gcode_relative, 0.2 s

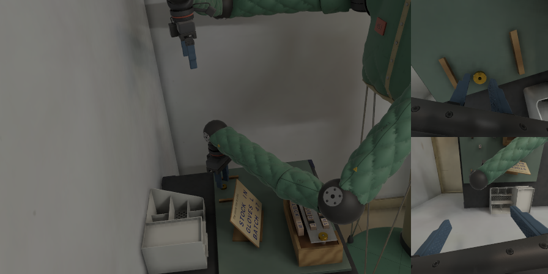R 746 -132 528, 0 0 -100, 0 100 0, 110. L 697 -125 44, 0 0 -100, 71 71 0, 35. Camera 904 1076 961, -12 -85 -51, -97 21 -13

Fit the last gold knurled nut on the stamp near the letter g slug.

T1 G91 G1 X0.0 Y-0.1 Z0.0
T2 G91 G1 X0.0 Y0.1 Z-10.8
